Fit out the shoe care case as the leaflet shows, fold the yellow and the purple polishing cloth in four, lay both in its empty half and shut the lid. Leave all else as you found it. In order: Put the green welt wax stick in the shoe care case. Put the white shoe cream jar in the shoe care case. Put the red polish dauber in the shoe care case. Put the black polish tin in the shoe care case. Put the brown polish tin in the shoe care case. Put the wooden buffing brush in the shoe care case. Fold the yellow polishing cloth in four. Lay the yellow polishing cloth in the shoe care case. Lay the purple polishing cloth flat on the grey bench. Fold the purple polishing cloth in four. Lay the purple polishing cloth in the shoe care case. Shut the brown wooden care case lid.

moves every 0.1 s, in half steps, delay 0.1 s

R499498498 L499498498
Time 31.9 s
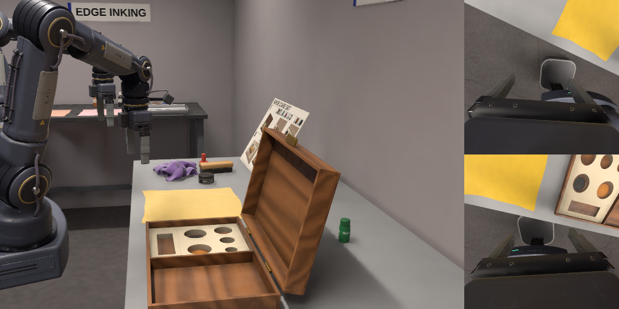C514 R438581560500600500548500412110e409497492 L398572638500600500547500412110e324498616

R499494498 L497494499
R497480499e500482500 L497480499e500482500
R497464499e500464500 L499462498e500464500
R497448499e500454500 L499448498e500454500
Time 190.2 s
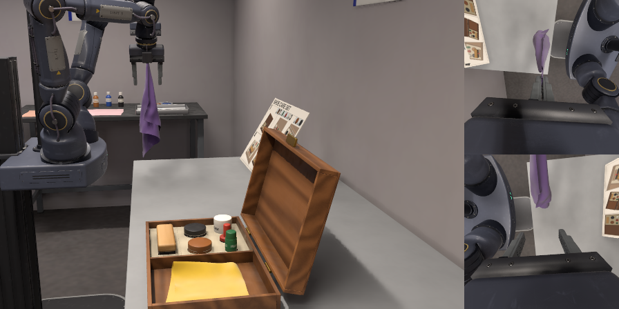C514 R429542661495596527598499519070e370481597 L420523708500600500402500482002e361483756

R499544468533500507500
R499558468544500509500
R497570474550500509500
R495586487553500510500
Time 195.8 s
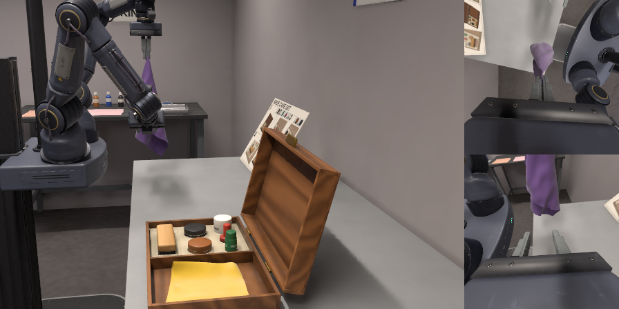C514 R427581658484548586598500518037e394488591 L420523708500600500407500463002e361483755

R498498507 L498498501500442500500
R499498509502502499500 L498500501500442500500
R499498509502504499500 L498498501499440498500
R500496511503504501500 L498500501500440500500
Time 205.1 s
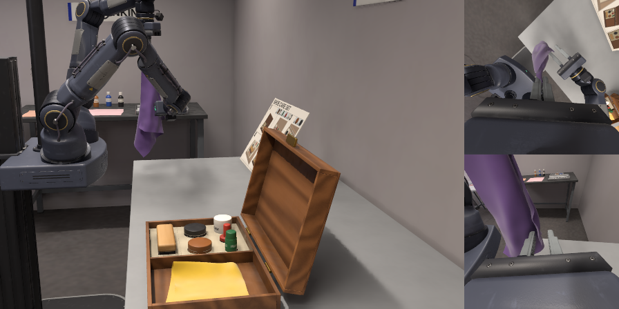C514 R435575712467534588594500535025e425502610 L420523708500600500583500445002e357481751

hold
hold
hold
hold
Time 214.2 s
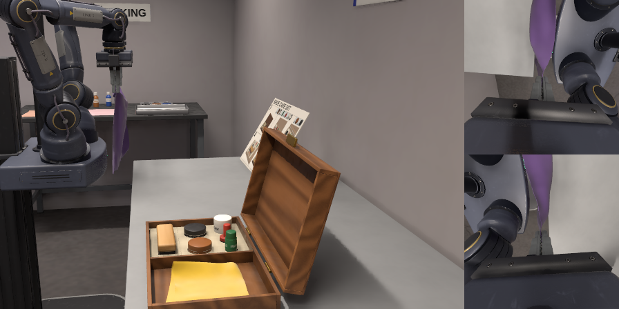C514 R404548650500600500598500518002e356484589 L393548707500600500402500482002e331482753

R499500492 L498500505
R499500492 L496498508
R500498494 L496498508
R502498493 L498500507
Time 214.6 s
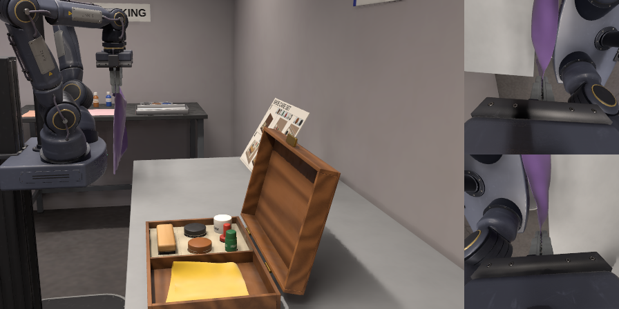C514 R404548649500600500598500518002e355484589 L393548708500600500402500482002e329482752

R502498493 L498500507
R501500491 L498500507
R499500492 L496498508
R500500494 L496498508
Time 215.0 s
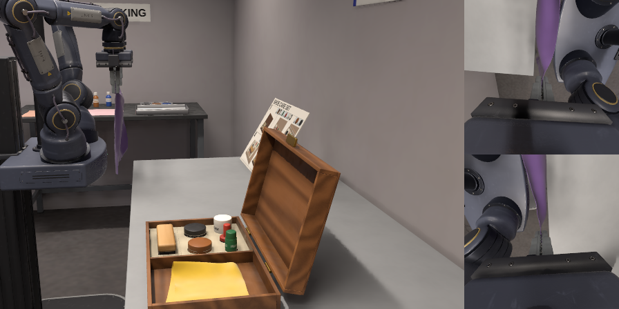C514 R405548647500600500598500518002e354485588 L393548709500600500402500482002e328482752

R500498496 L498500507
hold
hold
R500500500
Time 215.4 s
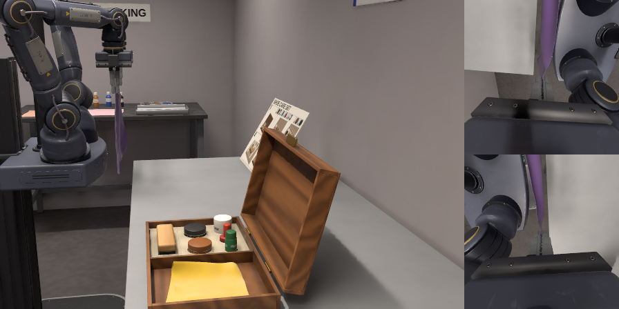C514 R405548646500600500598500518002e353485588 L393548711500600500402500482002e327483751

hold
hold
hold
R500500500
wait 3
R499518498 L498516501
R499540498 L498540501
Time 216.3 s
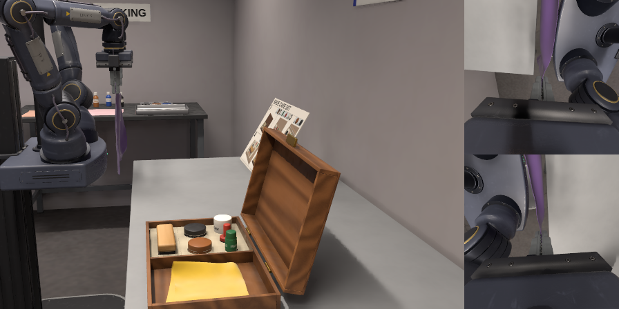C514 R405548646500600500598500518002e353485588 L393548711500600500402500482002e327483752

R499570498498500501500 L498570501
R500590500 L501590502
R500606500 L501606502
R502608499 L503608501
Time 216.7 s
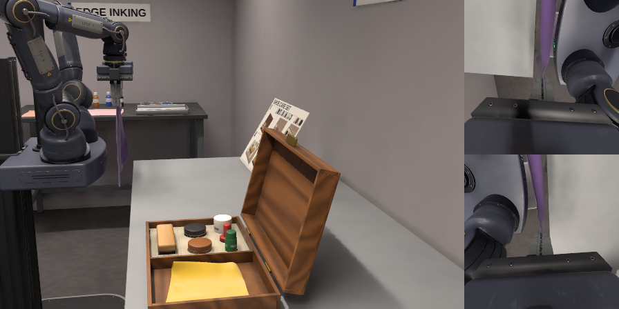C514 R405561646500600499598501518002e355484589 L393561711500600500402500482002e330482752

R513606501 L512606504
R529602504 L529602508
R557584511 L558586512
R580566515 L583568516
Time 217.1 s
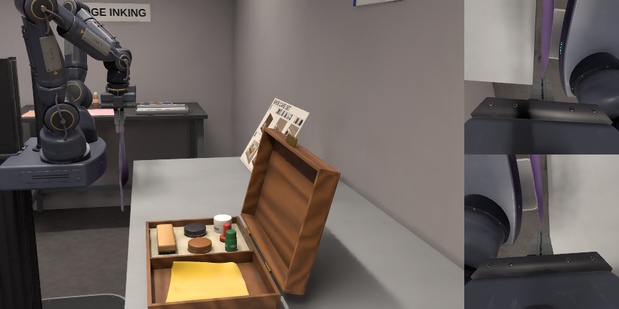C514 R408583646499600499598501519002e369481596 L395583712500600500402499482002e346480753

R597554519 L599554519501500497500
R601548518 L601548520
R601546518 L601544520
R601544518 L599544519
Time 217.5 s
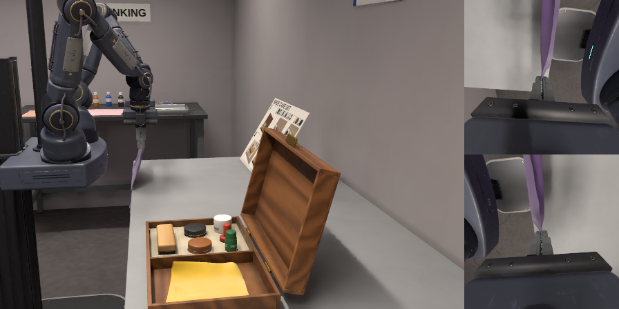C514 R426596650499600500598501519002e393482606 L414596715499600500402499482002e372485755

R599544519 L599544519
R596542517 L595542520
R596542517 L595542520
R594540518 L592542519e570558506
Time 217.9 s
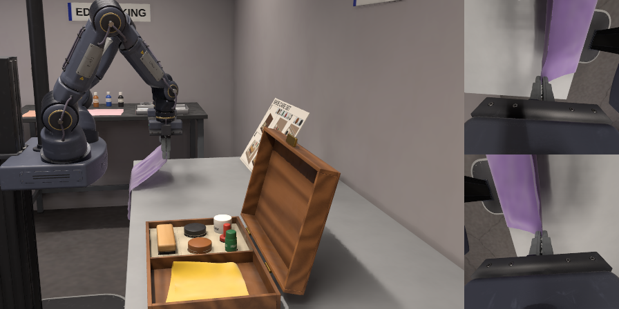C514 R444604653499600500598501519002e411490613 L432604718500600500402500482002e390494756

R592540519 L592542519
R592540517 L592540519
R587538516 L588538518
R585538515 L584538518
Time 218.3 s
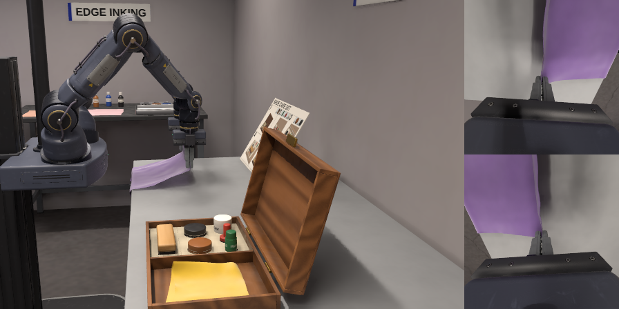C514 R466615657499600500598501519002e425501619 L453614722500600500402500482002e403506756

R577536516 L576536514
R565532514 L566532512
R557528511 L557528511
R550526509 L550526509
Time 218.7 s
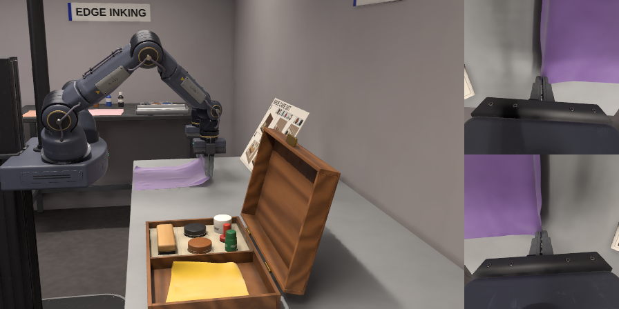C514 R482622660499600500598501519002e435513623 L470622726500600500402500482002e413517755

R541522508 L541522508
R533518507 L533518507
R518510504 L518510504
L506502500
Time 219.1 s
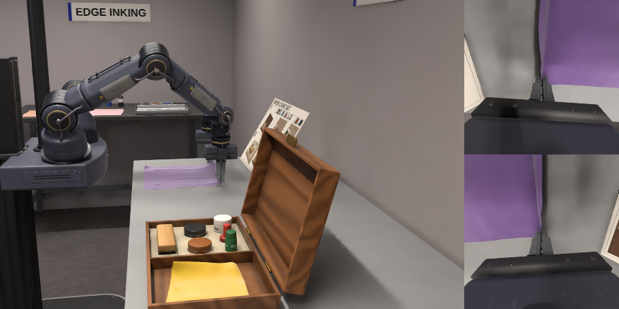C514 R491628662499600500598501519002e440521626 L479627727500600500402500482002e419525753

hold
hold
R500498500
hold
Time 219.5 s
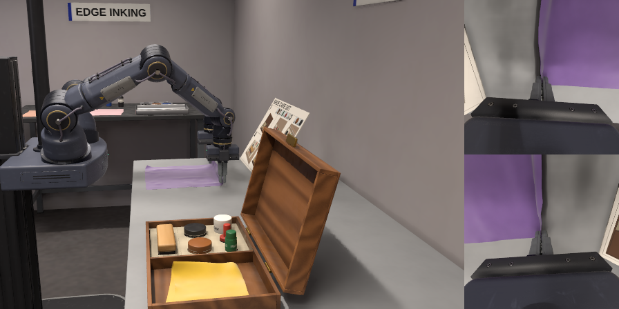C514 R492628662500600500598500519002e441522626 L480628728500600500402500482002e419526753

R498498501500500500518 L497498499500500500518
hold
hold
hold
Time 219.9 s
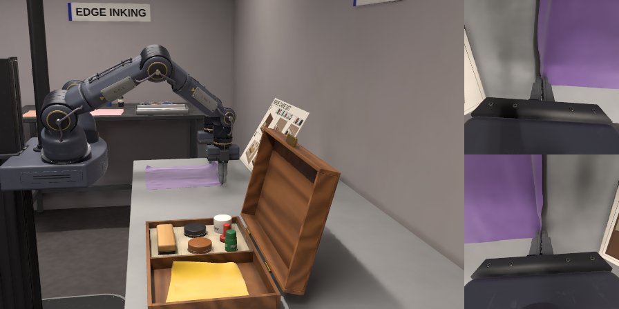C514 R492628662500600500598500519008e441522626 L480628727500600500402500482002e419526753

L498500501
hold
R504500500 L505500502
R518500504 L518498504
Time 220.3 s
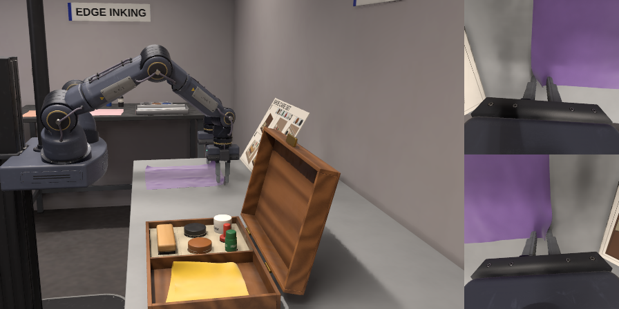C514 R492628662500600500598500519020e441522626 L480628728500600500402500482020e419526753

R530500506 L529498504
R536498506 L534498506
R529484504 L532484505
R520460503500502500500 L523460504500498500500
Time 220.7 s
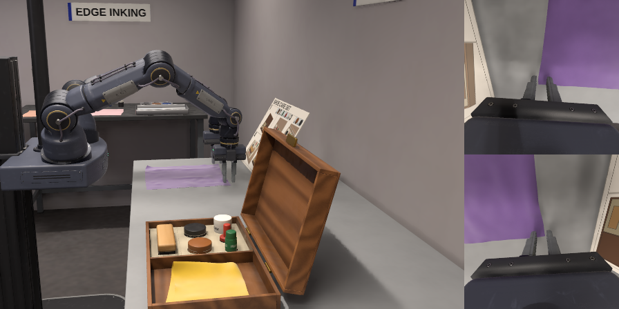C514 R499628663500600500598501518020e443526628 L486628729500600500402500482020e421530752

R490440502500512500500 L504440494500488500500
R445432497500526500500 L481434484500474500500
R417436495499536498500 L467436476500464500500
R410442493501540497500 L464442473500460500500
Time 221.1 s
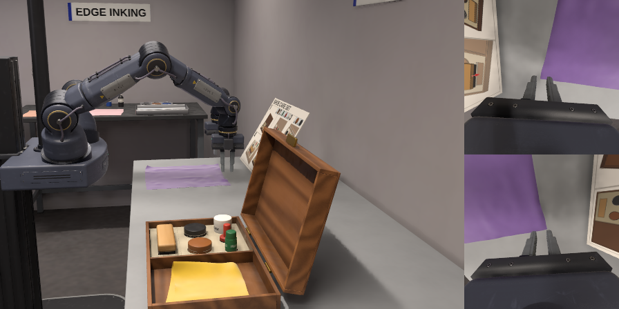C514 R494617663499600500600501506020e439520627 L487616727500600500405500470020e420526750

R428458495500534500500 L471458479500466500500
R449470495501524502500 L479470484500476500500
R470484499501512502500 L488484492500486500500
R484492497500506500500 L494492496
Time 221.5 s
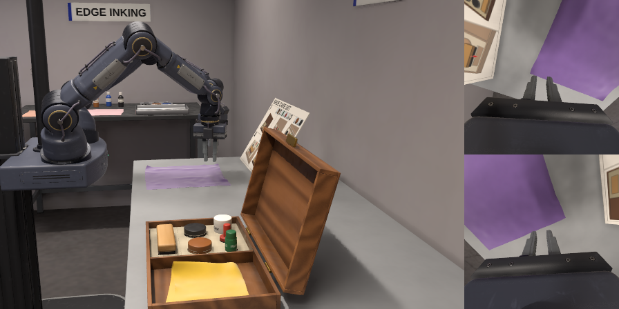C514 R481609662500600500599500485020e429505624 L481609723500600500413500450020e415516749

hold
hold
L497498499
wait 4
R496498500
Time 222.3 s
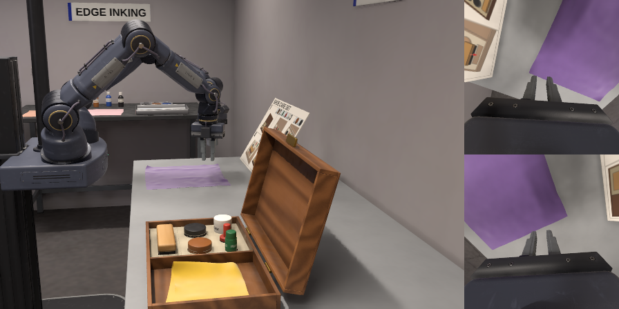C514 R480608662500600500599500484020e428504624 L481608722500600500414500449020e415515748

hold
hold
hold
R485502506500510500524 L500504494500490500524
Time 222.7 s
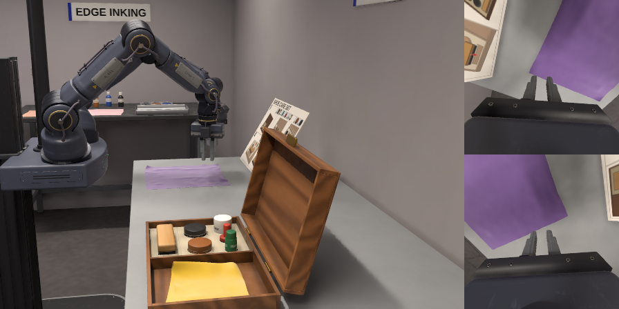C514 R479608662500600500599500484020e428504624 L481608722500600500414500449020e415515748

R468508512500520500500 L501510487500480500500
R446516520500532500500 L503518473500468500500
R427524527500544500500 L506524466500456500500e521520475
R414528532500554500500 L508528459500446500500
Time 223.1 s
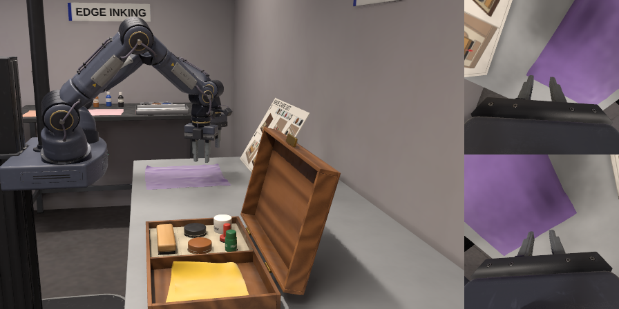C514 R472611665500600500595500467038e426502626 L482611719500600500424500435040e416516746

R406532535500558500500 L509532456500440500500
R406532535500558500500 L508532454500440500500
R404532534501560502500 L508532454500440500500
R404532536501560502500 L508530454500440500500
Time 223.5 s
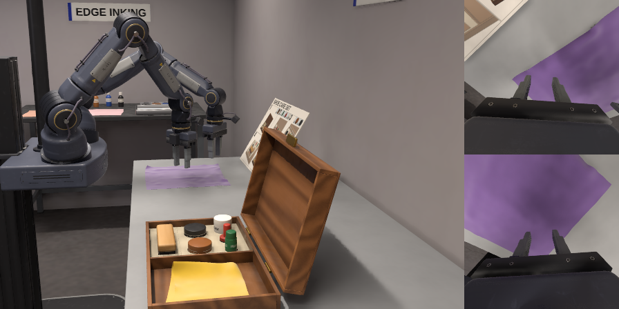C514 R453617672500600500574500433044e421497636 L484618710500600500457500410044e421520738

R403532536500560500500 L508532452500438500500
R404532536500560500500 L508532452499440498500
R408532534500558500500 L509532456501444497500
R424530526500546500500 L508530465502454499500
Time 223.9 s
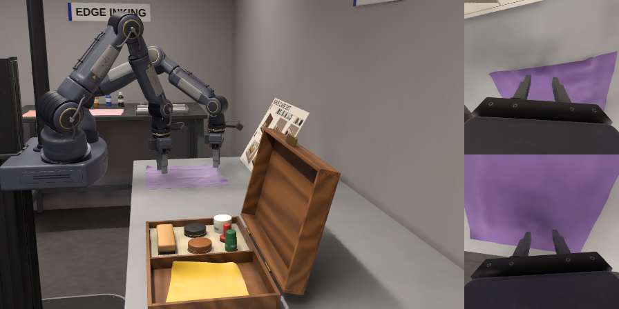C514 R434624680500600500539500408044e413495650 L486624700500600499498499400044e424525729

R445526518500534500500 L505528473500464500500
R470522511500518500500 L501522487
R487520505500508500500 L498518494499494498500
L500510500
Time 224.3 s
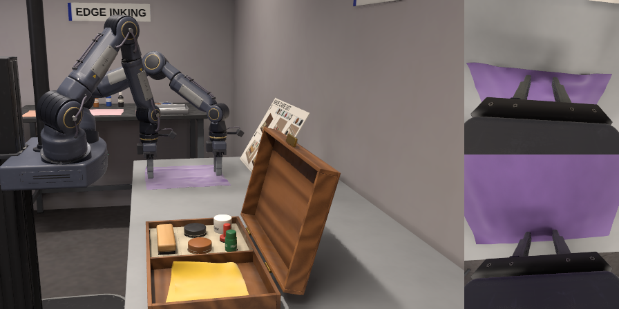C514 R425630684500600500519500402044e408497662 L487630696500600500519500402044e426530722

R499504498 L498504501500500500500
hold
hold
R499502498500498500490 L498504501500500500490
R499502498500498500490 L498504501500500500490
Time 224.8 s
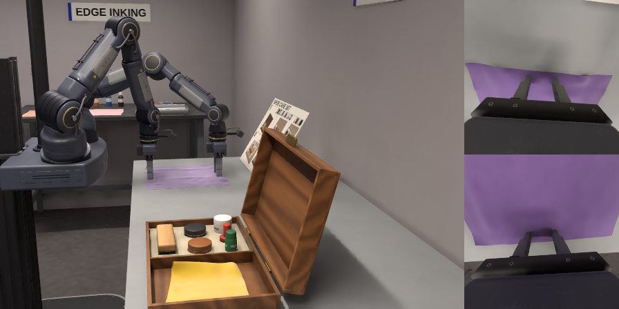C514 R424631684500600500518500402044e408498663 L487630696500600500520500402044e426530722

R499502498500500500490 L496504501500500500490
L496504501
R498502501500500500490 L496504501501502502490
R498502501500498500490 L496504500501502502490
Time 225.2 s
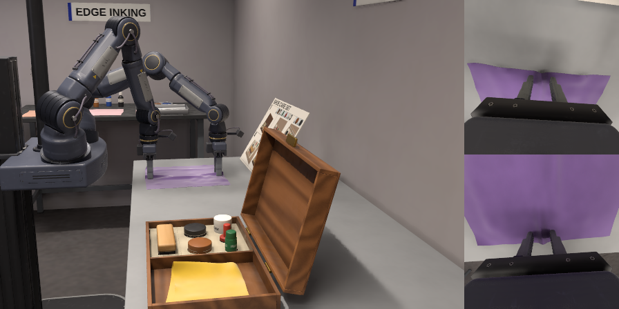C514 R424630683500600500519500402034e409498663 L487630696501600500520500402034e426530722

R498502501500498500490 L496504500498502501490
R500502500500500500490 L496504501498500501490
R499502498500500500490 L496504501500500500493
R499502498500500500490 L496504501501500502493
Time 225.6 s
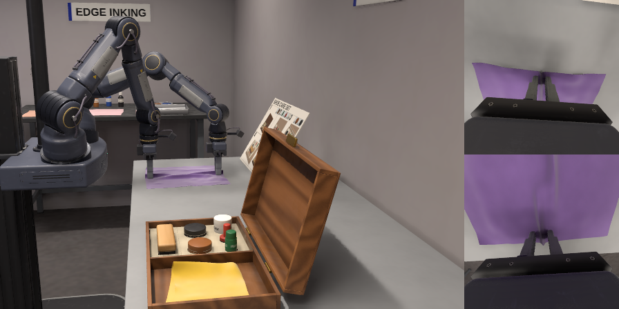C514 R424631684500600500519500402024e409498663 L487630696500600499520499402014e426530722

R497502499500500500490
R498502501500500500493 L496504500500502500495
R497502499500498500494
hold
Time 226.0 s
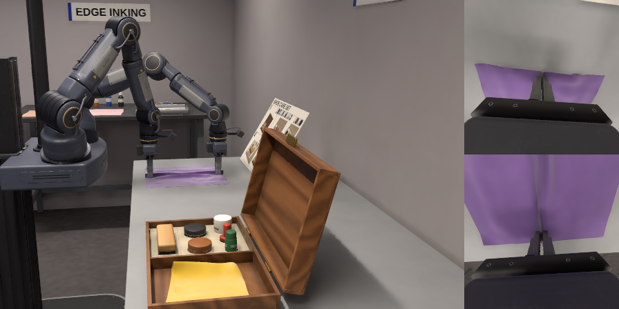C514 R424630684500600500518500402005e409498663 L488630696500600499520499402002e426530722

R497502499500500500495
hold
hold
hold
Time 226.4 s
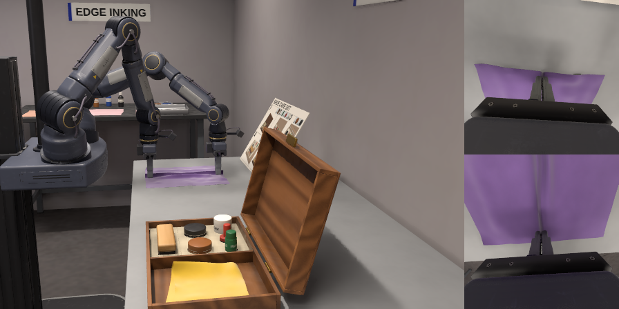C514 R424631684500600500518500402002e409498663 L487630696501600500519499402002e426530722

R499486498 L496486501501500502500
R499466498500498500500 L496468501
R499442498 L499442498
R497430497 L498430494
R500420489 L500418489
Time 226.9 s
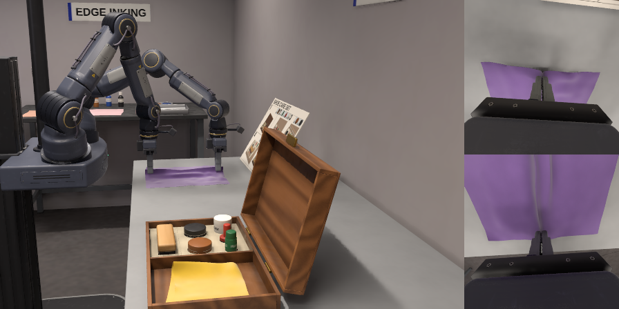C514 R425625683500600500519500402002e406494659 L487625696500600500520500402002e425527722

R501416480 L501414480
R504412471 L504412471501500502500
R506408464e452460422 L504408464
R507410461 L505408462
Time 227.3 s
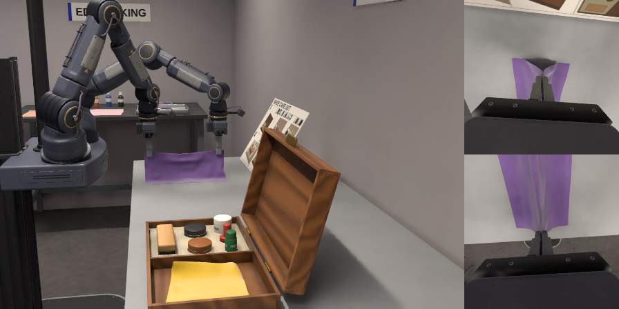C514 R425607680500600500519500402002e397484645 L488607692500600500519500402002e421519721

R503420469 L503418469
R499470498 L497470499
R494524534 L493526533
R488560558 L489562557
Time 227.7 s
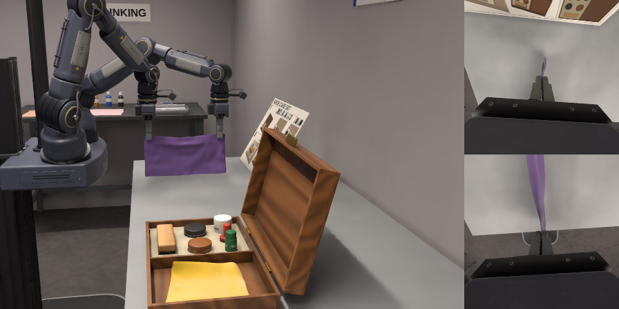C514 R426593674500600501519501402002e389479632 L489593686500600500519500402002e419516717

R487566562 L487564562
R484566561 L483564562e505508547
R484562561 L484560561
R485560563 L485560563
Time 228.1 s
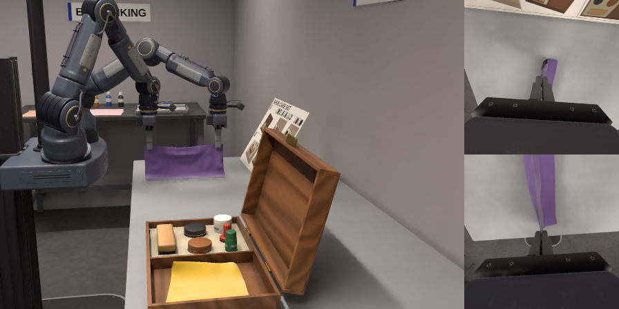C514 R424606686500600499519500402002e395485649 L487606698499600500519500402002e420517725

R486556561 L487556562
R488552558 L487552556
R488548554 L487548552
R488544549 L488544547
